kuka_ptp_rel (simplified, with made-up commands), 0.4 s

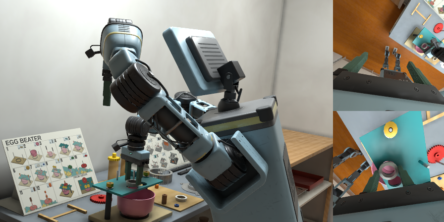R joints 123 39 -107 115 96 -78 14, 427 -157 986, 0 0 -100, 87 -49 0, 51. L joints 152 31 -90 87 -52 113 -116, 406 161 1332, 0 0 -100, 0 -100 0, 110. Torso joints 462. Base. Camera -104 1510 1544, 24 -96 -16, -96 -26 9

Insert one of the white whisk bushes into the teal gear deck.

R: PTP_REL {A1 -1.02, A2 -0.15, A3 -0.46, A4 -0.15, A5 -1.15, A6 0.71, A7 0.17}
R: GRIP(41.7)
